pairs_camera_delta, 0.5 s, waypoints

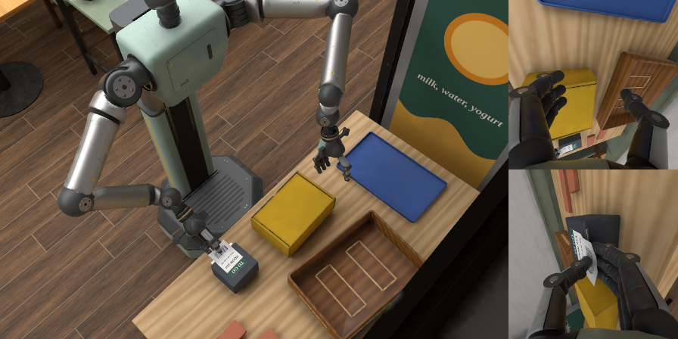R -128 271 1678, 66 74 10, -32 16 93, 0, tips 0 -10 146, 23 5 147, 0 7 148, -23 5 147. L 279 7 1705, 20 76 62, 66 36 -66, 85, tips 0 52 145, 23 -51 147, 0 -50 147, -23 -50 147. Base. Camera 1646, -5 -52 -85

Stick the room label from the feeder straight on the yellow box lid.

R: position x=-1 y=-3 z=-5 thumb thumb_x=+0 thumb_y=+1 thumb_z=-1 index index_x=+0 index_y=+0 index_z=+0 middle middle_x=+0 middle_y=-3 middle_z=-2 ring ring_x=+0 ring_y=+0 ring_z=+0 | L: position x=+0 y=+0 z=+0 grip=+1 thumb thumb_x=+0 thumb_y=+0 thumb_z=+0 index index_x=+0 index_y=+1 index_z=-1 middle middle_x=+0 middle_y=+0 middle_z=+0 ring ring_x=+0 ring_y=+0 ring_z=+0 | base forward=+0 left=+0 turn_left=+0.0
